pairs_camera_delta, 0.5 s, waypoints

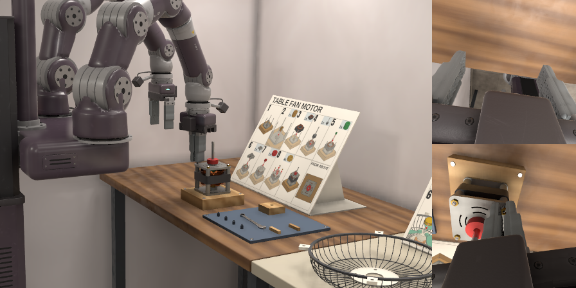R -51 36 1865, -1 98 18, -76 -13 64, 7. L -168 -65 2082, -1 98 18, 49 17 -86, 94. Base. Camera 493, 2 -98 -18

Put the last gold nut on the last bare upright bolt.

R: position x=+0 y=+4 z=+1 rotation rx=+0.0 ry=+0.0 rz=+0.1 grip=-7 | L: position x=+0 y=+0 z=+0 rotation rx=+0.1 ry=-0.1 rz=+0.3 | base forward=+0 left=+0 turn_left=+0.0
